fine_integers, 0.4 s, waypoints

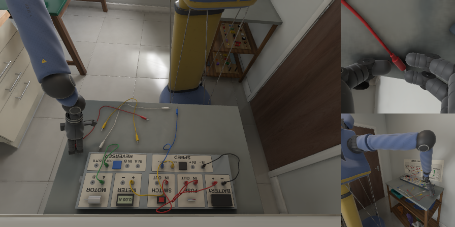R 606 -796 7, 20 -32 -93, 97 18 15, 20, tips 0 -22 159, 15 21 160, -15 21 160. Base. Camera 961 -482 793, -49 17 -86, 21 97 8
60574,-79608,745,18032,20985,-1554,2002,0,-2177,15864,1517,2059,16013,-1517,2091,15973,0,0,0

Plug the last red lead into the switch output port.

60575,-79589,655,18029,20980,-1554,894,0,-1643,15869,1517,1362,16011,-1517,1429,15977,1,0,-3
